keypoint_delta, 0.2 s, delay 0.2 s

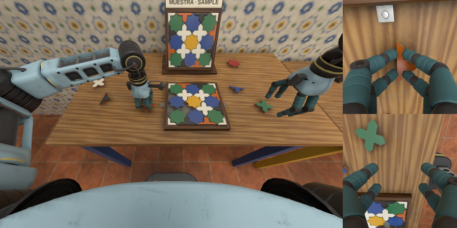R 378 316 244, 0 100 0, 5 0 -100, 63, tips 19 -40 131, 19 39 131, -19 39 131, -19 -39 131. L -113 409 314, 0 100 0, -6 0 -100, 5, tips 19 11 131, 19 -10 131, -19 -10 131, -19 11 131. Base. Head 0 57. Camera 438, 0 84 54, 100 0 0

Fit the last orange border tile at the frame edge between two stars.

R500500500500500505501500496t500500500i500500500m500500500r500500500 L526467494511500507489500493t500492497i500513494m500513494r500488495 B500500500 E499500
